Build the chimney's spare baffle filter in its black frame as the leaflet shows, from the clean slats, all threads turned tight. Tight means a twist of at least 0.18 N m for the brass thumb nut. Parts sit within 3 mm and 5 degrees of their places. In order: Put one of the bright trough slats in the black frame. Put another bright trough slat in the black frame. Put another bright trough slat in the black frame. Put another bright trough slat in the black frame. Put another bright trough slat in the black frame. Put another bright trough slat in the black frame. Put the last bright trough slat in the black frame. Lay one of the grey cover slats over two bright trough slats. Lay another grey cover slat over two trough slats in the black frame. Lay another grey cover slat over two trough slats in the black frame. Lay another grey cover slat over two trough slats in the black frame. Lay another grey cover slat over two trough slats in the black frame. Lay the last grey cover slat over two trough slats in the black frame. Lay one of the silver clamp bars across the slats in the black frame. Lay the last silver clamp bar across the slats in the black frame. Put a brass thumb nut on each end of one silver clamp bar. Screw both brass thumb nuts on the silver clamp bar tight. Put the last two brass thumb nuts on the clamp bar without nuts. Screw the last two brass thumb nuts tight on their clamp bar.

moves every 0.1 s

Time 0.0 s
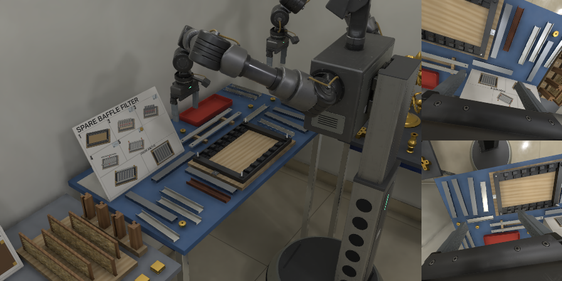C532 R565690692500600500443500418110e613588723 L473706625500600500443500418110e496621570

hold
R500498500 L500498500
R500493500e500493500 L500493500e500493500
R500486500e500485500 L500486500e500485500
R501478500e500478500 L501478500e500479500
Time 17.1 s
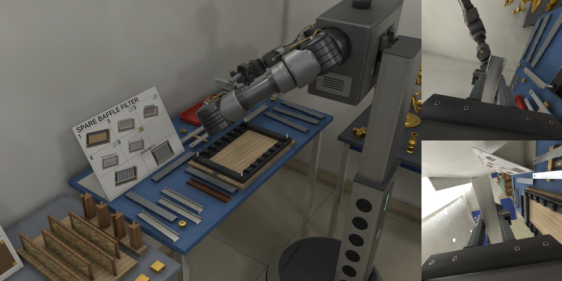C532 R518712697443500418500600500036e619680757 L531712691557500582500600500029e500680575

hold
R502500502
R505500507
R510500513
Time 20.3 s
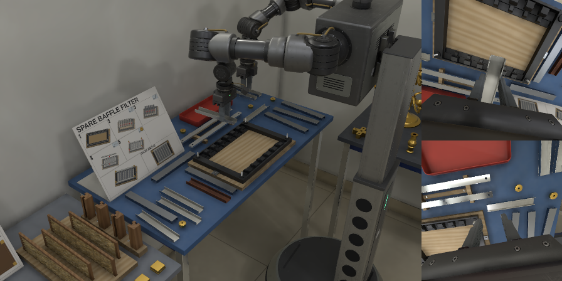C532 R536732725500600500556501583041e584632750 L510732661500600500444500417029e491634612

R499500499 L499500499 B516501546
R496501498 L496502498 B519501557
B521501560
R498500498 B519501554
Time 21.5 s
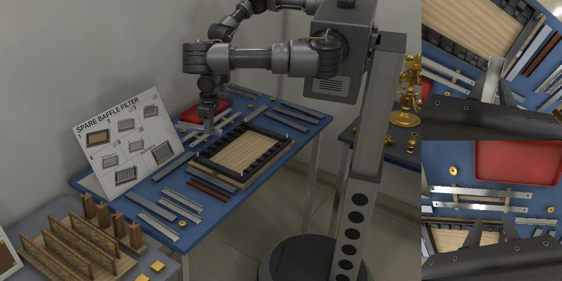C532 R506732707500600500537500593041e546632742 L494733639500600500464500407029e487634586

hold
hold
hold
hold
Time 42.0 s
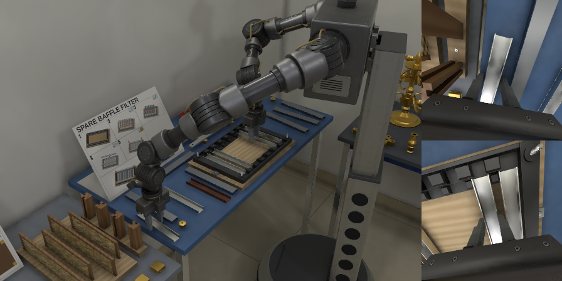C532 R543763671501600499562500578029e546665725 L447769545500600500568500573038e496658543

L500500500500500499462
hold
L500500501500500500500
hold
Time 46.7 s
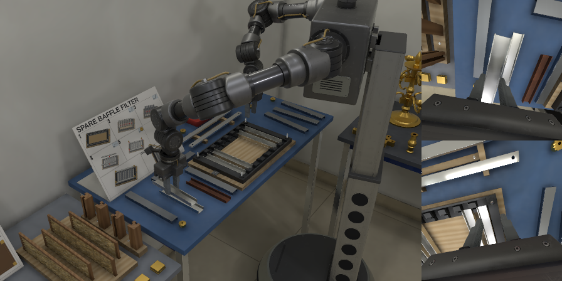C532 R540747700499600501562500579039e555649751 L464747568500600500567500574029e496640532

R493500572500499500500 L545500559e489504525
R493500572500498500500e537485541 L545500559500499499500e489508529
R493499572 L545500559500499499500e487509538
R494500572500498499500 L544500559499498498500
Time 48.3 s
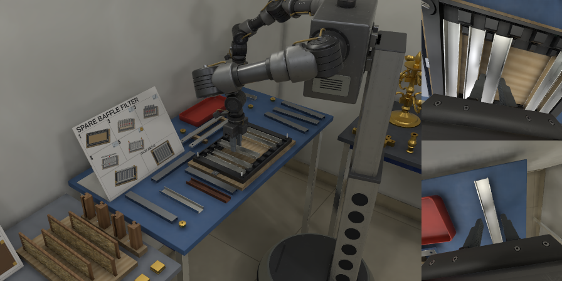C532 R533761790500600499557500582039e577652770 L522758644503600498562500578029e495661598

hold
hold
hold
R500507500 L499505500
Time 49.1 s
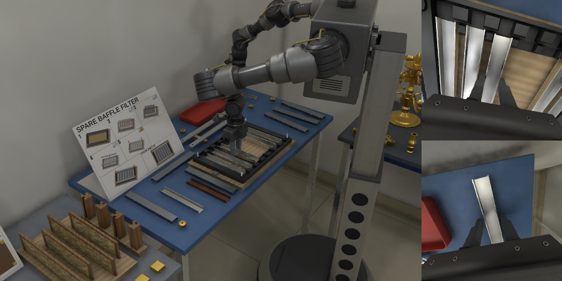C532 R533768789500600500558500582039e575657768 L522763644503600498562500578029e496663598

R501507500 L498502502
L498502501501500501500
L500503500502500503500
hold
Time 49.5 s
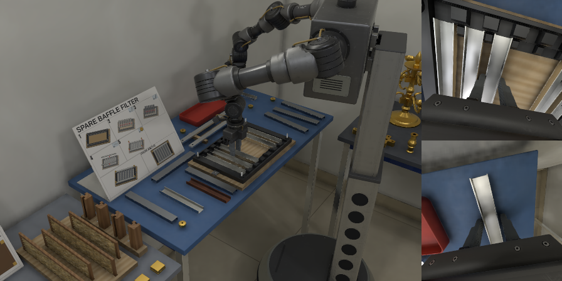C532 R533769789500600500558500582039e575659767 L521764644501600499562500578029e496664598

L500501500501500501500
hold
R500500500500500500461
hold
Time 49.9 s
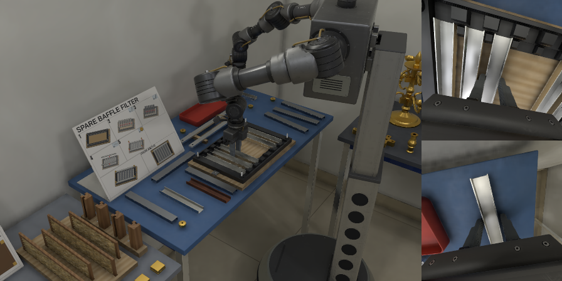C532 R533769790500600500558500582036e575659767 L521764644500600500562500578029e496664597

hold
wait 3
L500500500500500500510
L500500500500500500507
hold
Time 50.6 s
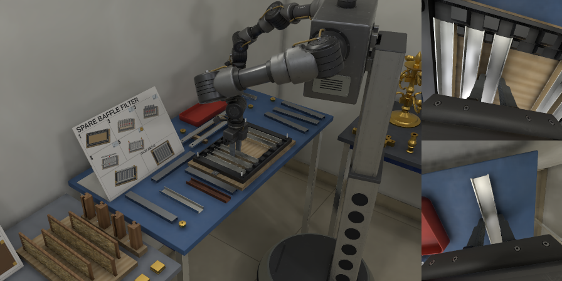C532 R533769790500600500558500582029e575659767 L521764644500600500562500578035e496664597

hold
R500494500 L500494500
R500484500 L500484500
R500469498 L498471498
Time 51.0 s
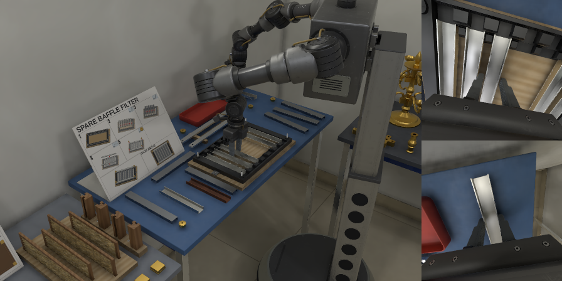C532 R533767790500600500557500582029e576656768 L521762644500600500562500578036e496663597

R501456493 L495462493
R501454482 L487464483500500500503e486470483
R501461467 L477475471
R502475451e505478507 L467488459
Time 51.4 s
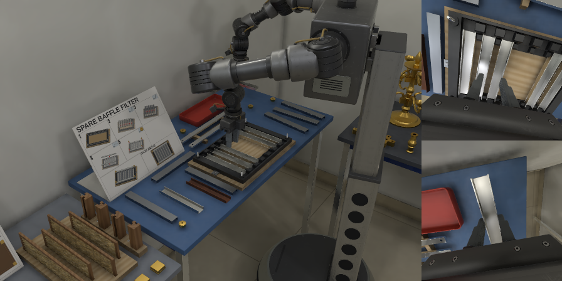C532 R533751783500600500558500582029e582643775 L517749639500600500562500578039e491653590

R501487438499501499500 L459495451
R502496431 L455499447
R502499430499501499500 L455500446
R503500429 L454500445
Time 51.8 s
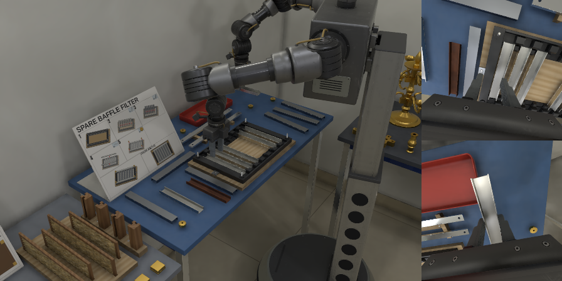C532 R534747761500600500558500581029e580641775 L502747621500600500562500578039e488648567

R503500429499501499500 L456500446500501500500
R503500431e472506478 L455500446e506487456
R502500431499501499500 L455500446
R502500430499501499500 L455502447
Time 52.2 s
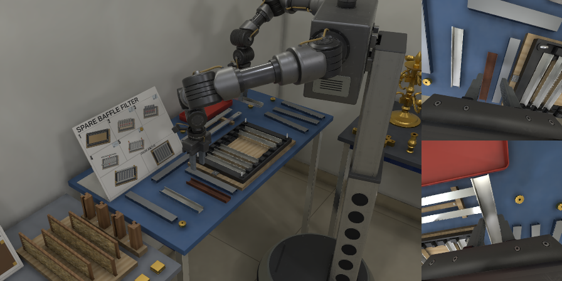C532 R534747730501600499560500580029e569643767 L481747597500600500563500578039e491643548

R503500430 L458506450
R503500429499501499500 L465515458
R503500430e465511455 L476527470
R502500431500501499500e466509452 L487532484
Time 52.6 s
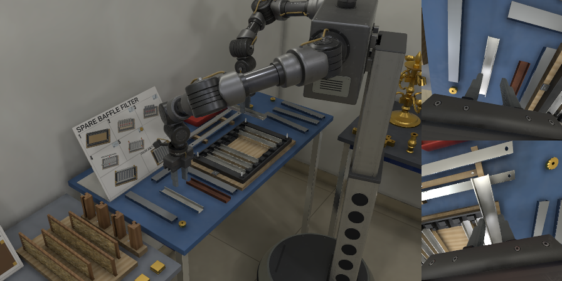C532 R535747702502600498561500579029e556649752 L467753580501600500563499578039e493645541

R502500431e468510447 L494530494
R503501431499501500500e472511444 L498520499
R503503432499501500500 L501510500
R502509441
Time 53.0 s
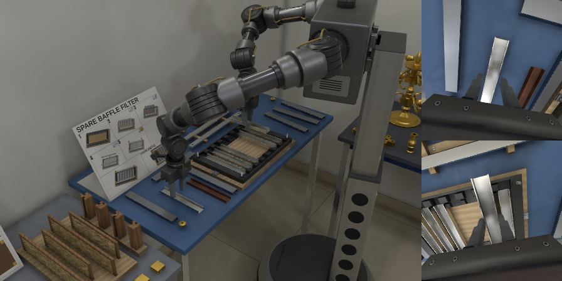C532 R536748675503600498562500579029e544653730 L465762579500600500563500578039e493650543

R502519455
R501526473
R501527489
R500520498
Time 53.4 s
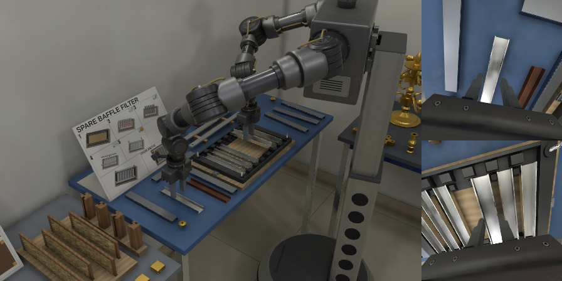C532 R536757661503600498562500578029e542661717 L466762578500600500563500578039e494650543

hold
hold
hold
L500500500
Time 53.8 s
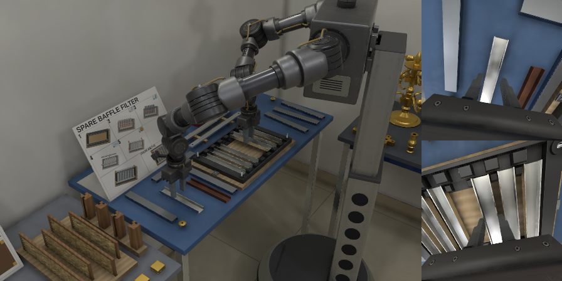C532 R536759662503600498562500579029e543662717 L466762579500600500563500578039e494650543

hold
R500500501
hold
L501500501
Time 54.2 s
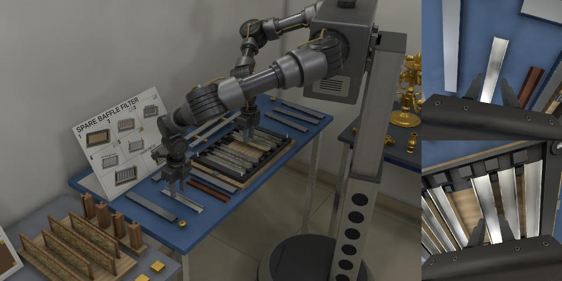C532 R536759662503600498562500579029e543662717 L466762579500600500563500578039e494650543

hold
hold
hold
R500505501 L500506500
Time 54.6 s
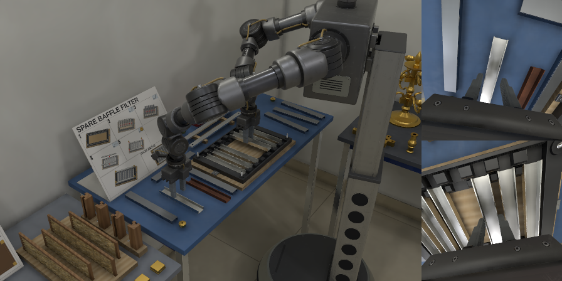C532 R536759662503600498562500579029e543662717 L466762579500600500563500578039e493651543

R501509500 L501512500
R501511500 L502516500
R500508500 L501515500
R498505502 L500511499
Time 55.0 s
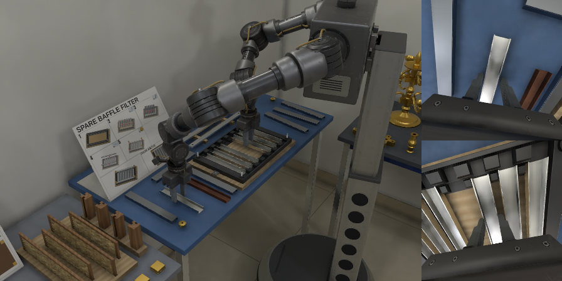C532 R536763662503600497562500579029e543665716 L466768579500600500563500578039e494654545

R497503503 L500506500
R498504502502501502500
R499504501502501503500
R500504501
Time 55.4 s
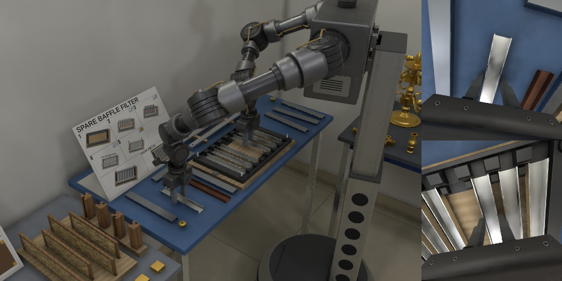C532 R536764662501600499562500578029e543665716 L466769579500600500563500578039e494655546

R500504501501500502500 L500501500500500500461
hold
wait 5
L499500500
hold
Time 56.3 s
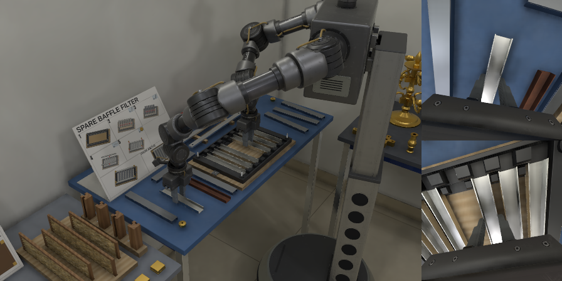C532 R536764662500600499562500578029e543665715 L466769579500600500563500578029e494656546

hold
L500500500
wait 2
R500499501500500500500
R501494500499500499500
R501489500499500498500
R502487499499500498500
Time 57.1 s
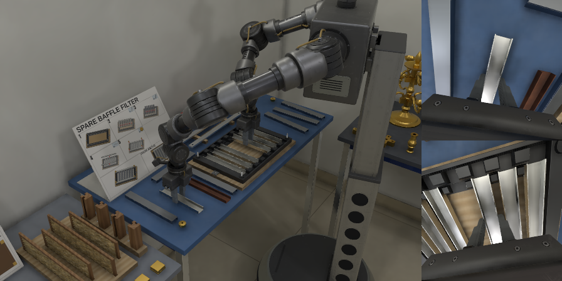C532 R536762662501600499562500578029e543664716 L466769579500600500563500578029e494655545

R501491499
hold
hold
L500500500
hold
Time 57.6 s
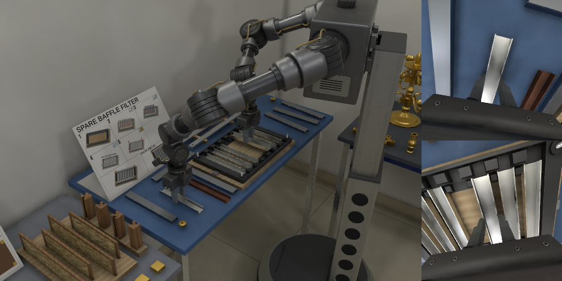C532 R536759662502600498562500578029e543663717 L466769579500600500563500578029e494655545

R501502500
R501506500501500501500
R500509499501501502500
R500509499
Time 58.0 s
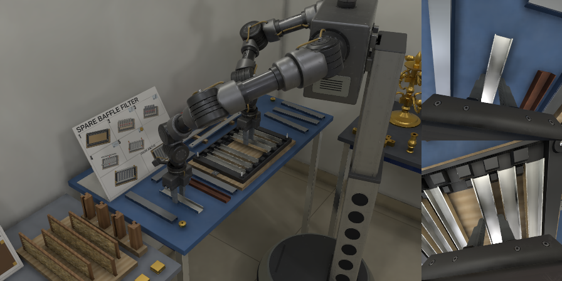C532 R536762662501600499563500578029e543664716 L466769579500600500563500578029e494655546

R499506501
R498503502
R497502503501500501500
R499503501502500503500
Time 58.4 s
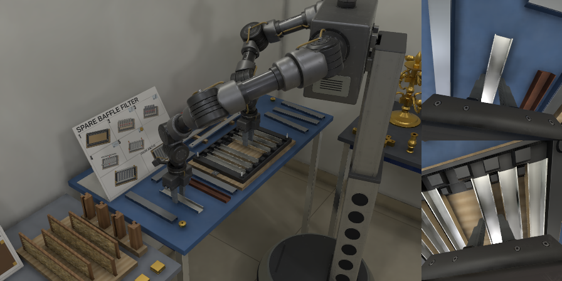C532 R536763662500600500563500578029e543665716 L466769579500600500563500578029e494656546

R500503500503500503500
hold
hold
R500502500500500501510
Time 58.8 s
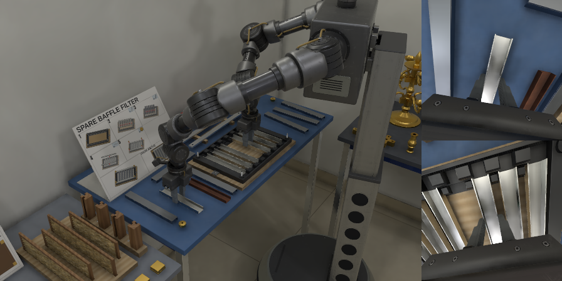C532 R536764662499600501562500578029e543665714 L466769579500600500563500578029e494655546

R500502500500500501507
hold
hold
R500499500 L500498500
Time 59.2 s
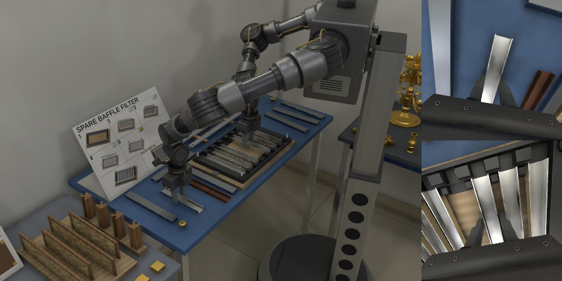C532 R536764662498600501563500578036e543666715 L466769579500600500563500578029e494655545

R500489501 L500490500
R501478501e494483502 L501478501
R503467504 L502463503
R508462509500501499503 L507454507
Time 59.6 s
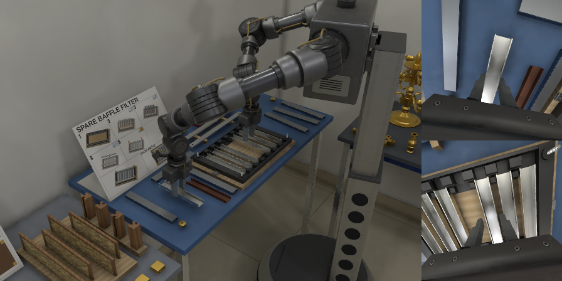C532 R536755663497600501563501578036e542660716 L466759579500600500563500578029e494650542

R516469521e495467519 L515457518
R525480533e501473529 L525467530e495480505
R534492546500501500500e511487541 L534481542499500499500
R540497552e520498551 L540491550
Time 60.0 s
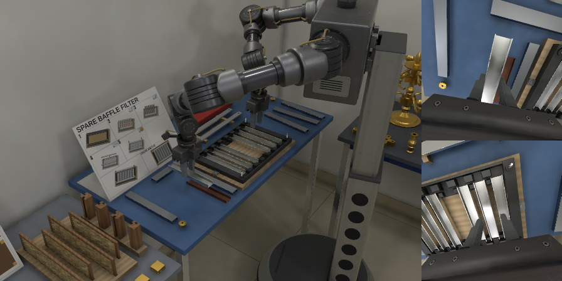C532 R545747674498600501563500577039e542651727 L475748589500600500563500578029e492642543

R542501555500502499500e525501553 L544498553499500499500
R542500555e533505557 L545499553
R542500554500502499500 L544500552499500499500
R542500554500502499500 L545500552
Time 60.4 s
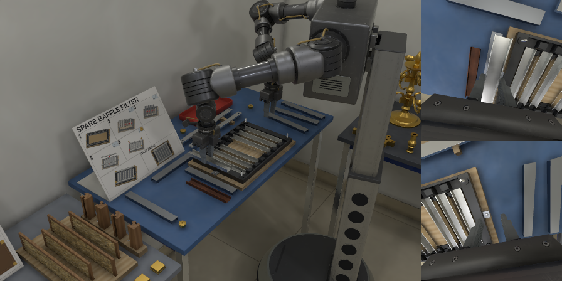C532 R564747698498600501566500575039e555652750 L495748612501600499563501578029e489646559

R542501554500502499500 L544500552500500499500
R542501554 L544499553500500499500
R543500554500502499500 L545500553
R542500555 L545500553499500499500e509509565
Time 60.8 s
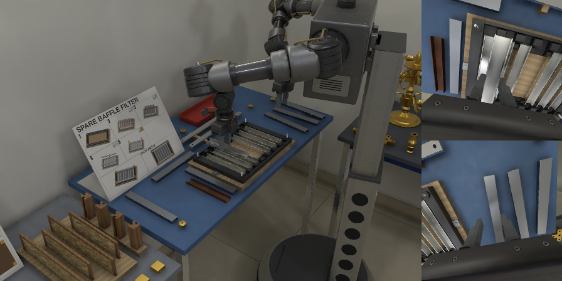C532 R580747719500600501567500574039e580652772 L512748633502600498563500578029e489651582

R542500555499502500500 L544502551e513510562
R542501554 L541505547500499499500e517511558
R541504551500502500500 L534515538
R536510546 L523523526
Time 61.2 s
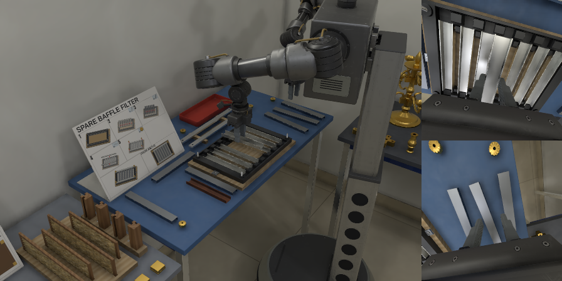C532 R597749741500600500569500572039e618646787 L527751651503600498562500578029e495655604

R526521533 L511527512
R516530522 L502523504
R507530510 L498514500
R502524503
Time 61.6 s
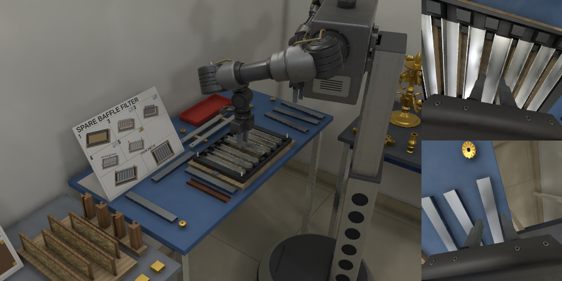C532 R603759748500600500569500572039e632648787 L529759653503600498562500578029e499662608

R500514500
hold
hold
L500500499
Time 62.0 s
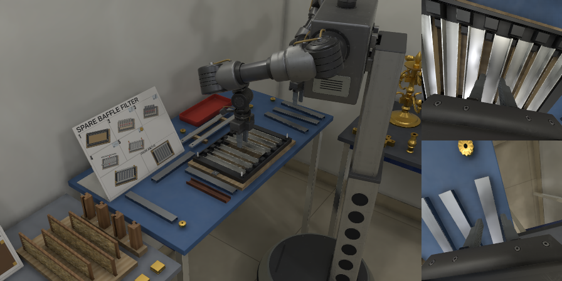C532 R603762749500600500569500572039e631650787 L529759653503600498562500578029e499662608

hold
hold
hold
R500500499
hold
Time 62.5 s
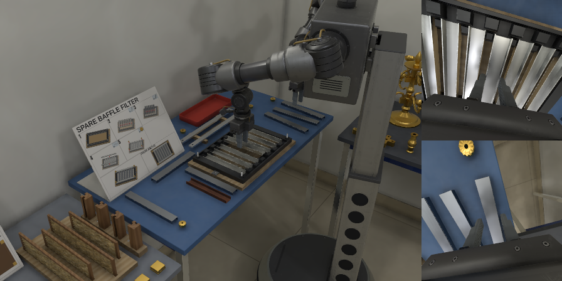C532 R603762748500600500569500572039e631650787 L529759653503600498562500578029e499662608

hold
hold
R501506499 L500505500
R502512499 L500509500
R502516499 L500511500
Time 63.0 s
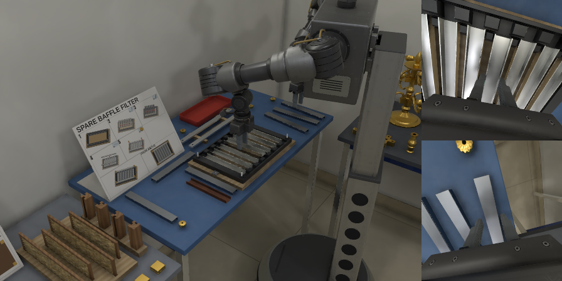C532 R603765748500600500569500572039e630651787 L529762653503600498562500578029e500663608

R501516499 L499508501
R500511500 L499505501
R500506499 L497502502
L498502501501500502500
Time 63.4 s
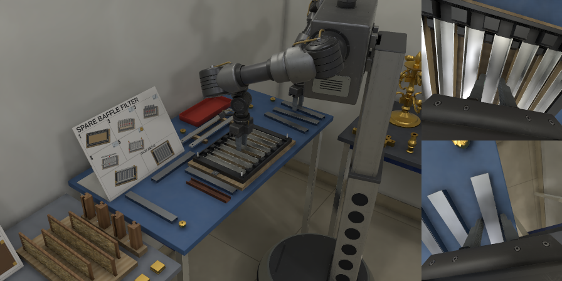C532 R603769748500600500569500572039e629654786 L528763653503600498562500578029e500665608

R500501499 L500503500502500503500
hold
hold
hold
R500499500500500500461
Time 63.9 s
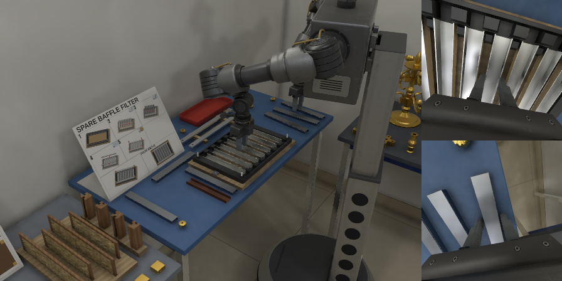C532 R603769748500600500569500572039e628654786 L528764653500600500562500578029e500666608

hold
hold
hold
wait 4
L500500500500500500510
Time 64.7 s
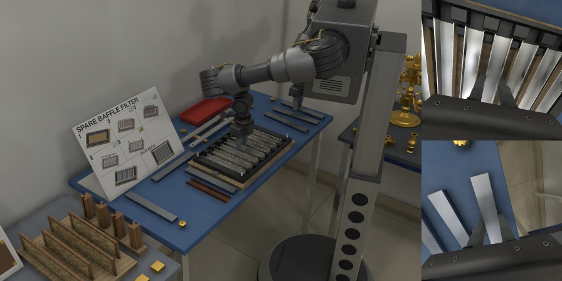C532 R603769748500600500569500572029e628654786 L528764653500600500562500578029e500666608

L500500500500500500507
hold
hold
R500494500 L500494500
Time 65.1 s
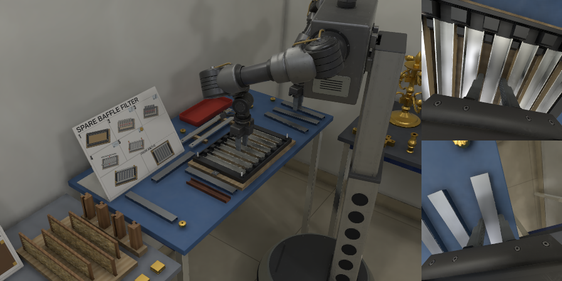C532 R603769748500600500569500572029e628654786 L528764653500600500562500578036e500666608

R500483500 L500484500
R498469498 L498471497
R495456494e504477505 L495462493
R487454484 L486464484
